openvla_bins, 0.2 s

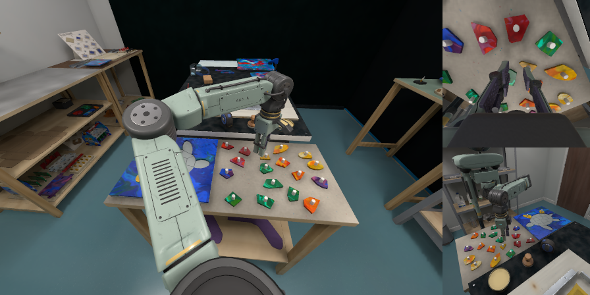R 161 3 631, -1 75 66, 71 -46 53, 27. Base. Camera 495, 0 -74 -67

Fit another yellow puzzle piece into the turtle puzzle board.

145 125 135 128 128 128 58 128 128 128
